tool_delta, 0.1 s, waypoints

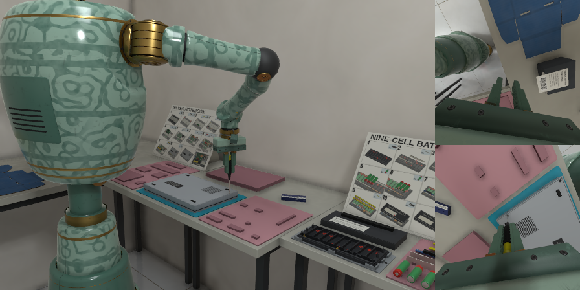R 47 387 1283, 2 100 0, -93 2 -37, 12. L -639 307 1478, 0 100 1, -25 -1 97, 22. Base. Camera 506, 0 22 97, 100 -1 0

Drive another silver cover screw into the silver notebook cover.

R500500500500500465488 L500499500500500500500 B500500500
